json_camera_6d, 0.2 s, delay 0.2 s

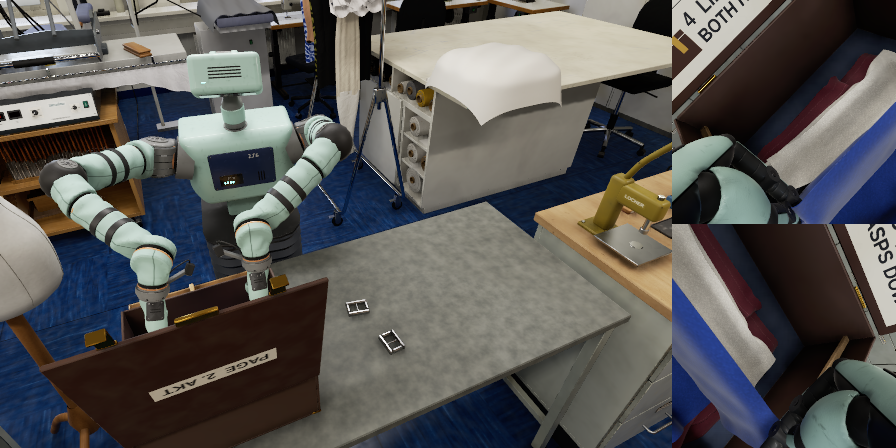R -401 248 955, -38 58 72, 26 82 -52, 0, tips 5 45 101, 16 23 96, 2 48 109. L -192 194 1016, -19 57 80, -33 -80 49, 0, tips 9 -40 103, 18 -39 104, 3 -42 107. Base. Camera 935, -2 -80 -61
{"right": {"position": [-0.401, 0.248, 0.955], "rotation": [0.888, 0.009, 0.459, 0.258, 0.817, -0.516], "gripper": 0.000, "thumb": [0.005, 0.045, 0.101], "index": [0.016, 0.023, 0.096], "middle": [0.002, 0.048, 0.109]}, "left": {"position": [-0.192, 0.194, 1.016], "rotation": [-0.923, 0.175, -0.342, -0.335, -0.804, 0.492], "gripper": 0.000, "thumb": [0.009, -0.040, 0.103], "index": [0.018, -0.039, 0.104], "middle": [0.003, -0.042, 0.107]}, "base": [0.000, 0.000, 0.000]}

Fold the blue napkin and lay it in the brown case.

{"right": {"position": [-0.408, 0.238, 0.977], "rotation": [0.891, -0.003, 0.454, 0.241, 0.850, -0.469], "gripper": 0.000, "thumb": [0.017, 0.073, 0.083], "index": [0.015, 0.017, 0.092], "middle": [0.005, 0.025, 0.096]}, "left": {"position": [-0.198, 0.183, 1.040], "rotation": [-0.925, 0.199, -0.322, -0.332, -0.837, 0.436], "gripper": 0.000, "thumb": [0.019, -0.072, 0.082], "index": [0.014, -0.016, 0.090], "middle": [0.005, -0.026, 0.097]}, "base": [0.000, 0.000, 0.000]}
